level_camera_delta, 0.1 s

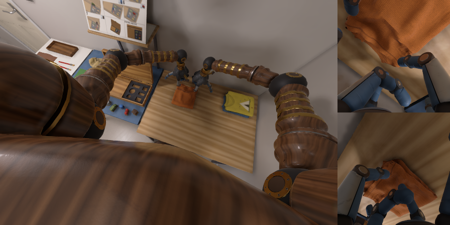R 241 858 578, -10 99 3, -33 0 -94, 36, tips 0 -26 176, 140 0 161, 0 29 179, 26 0 113. L 106 858 626, 8 100 -3, -33 0 -95, 36, tips 0 26 176, -26 0 114, 0 -30 179, -140 0 160. Base. Head 18 69. Camera 933, 0 93 36, 100 0 0

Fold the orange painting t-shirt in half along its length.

R501503500500500500501t500500500i500500500m500500500r500500501 L500503500t500500500i500500500m500500500r500500500 B500500500
